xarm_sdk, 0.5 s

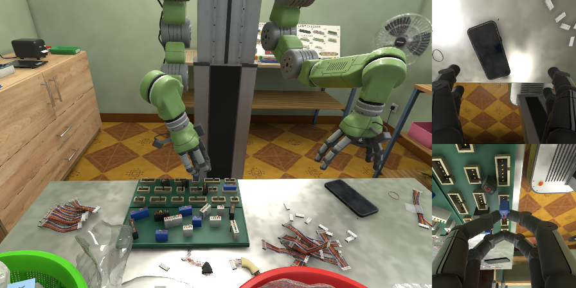R 434 -99 67, 0 40 -92, -100 1 0, 5, tips 18 -10 146, 18 11 145, -18 5 145, -18 -5 145. L 467 302 117, 0 0 -100, 0 -100 0, 126, tips 18 74 147, 18 -74 147, -18 -74 147, -18 74 147. Base. Camera 998 -104 490, -85 6 -51, 5 100 4
right.set_servo_cartesian([433.8, -99.4, 66.7, -180.0, 23.8, -90.4])
right.set_gripper_position(35)
right.move_thumb(18.2, -10.1, 145.5)
right.move_index(18.4, 11.1, 145.4)
right.move_middle(-18.4, 4.7, 144.7)
right.move_ring(-18.4, -4.7, 144.8)
left.set_servo_cartesian([467.3, 302.0, 116.8, -180.0, 0.1, 0.0])
left.set_gripper_position(850)
left.move_thumb(18.4, 74.0, 146.6)
left.move_index(18.4, -74.1, 146.5)
left.move_middle(-18.4, -74.1, 146.5)
left.move_ring(-18.4, 74.1, 146.5)
base.move(0.0, 0.0, 0.0)

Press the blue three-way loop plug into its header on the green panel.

right.set_servo_cartesian([433.8, -99.7, 61.4, -179.3, 23.7, -90.5])
right.set_gripper_position(0)
right.move_thumb(18.1, 16.1, 130.2)
right.move_index(18.4, -25.8, 121.4)
right.move_middle(-18.4, -29.9, 119.1)
right.move_ring(-18.4, 30.0, 119.1)
left.set_servo_cartesian([467.3, 301.6, 116.8, -180.0, 0.2, 0.0])
base.move(0.1, 0.0, 0.0)
